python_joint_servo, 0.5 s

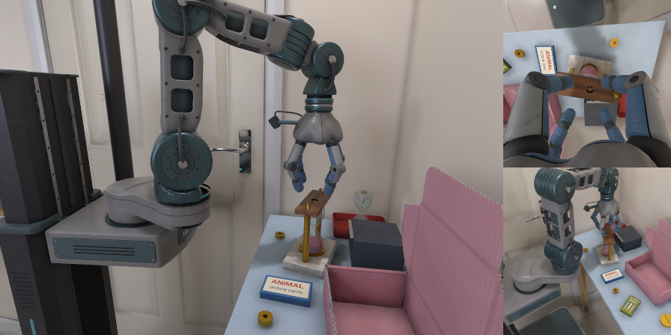R joints 32 -52 -4 118 0 67 -14, 477 13 202, 0 0 -100, 83 55 0, 68, tips 0 -43 157, 44 0 158, 0 44 158, -44 0 158. Torso joints 568. Base. Camera 388 -638 406, -8 96 -26, 100 8 0
arm.servo_j([0.551, -0.902, -0.075, 2.053, 0.004, 1.164, -0.240])
arm.gripper.move(0.068)
arm.move_thumb(0.000, -0.043, 0.157)
arm.move_index(0.044, 0.000, 0.158)
arm.move_middle(0.000, 0.044, 0.158)
arm.move_ring(-0.044, 0.000, 0.158)
torso.move(0.568)
base.move(0.000, 0.000, 0.000)

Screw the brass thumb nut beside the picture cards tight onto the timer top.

arm.servo_j([0.809, -1.008, -0.198, 2.151, -0.002, 1.184, -1.164])
arm.gripper.move(0.039)
arm.move_thumb(0.000, -0.030, 0.156)
arm.move_index(0.029, 0.000, 0.156)
arm.move_middle(0.000, 0.029, 0.156)
arm.move_ring(-0.028, 0.000, 0.156)
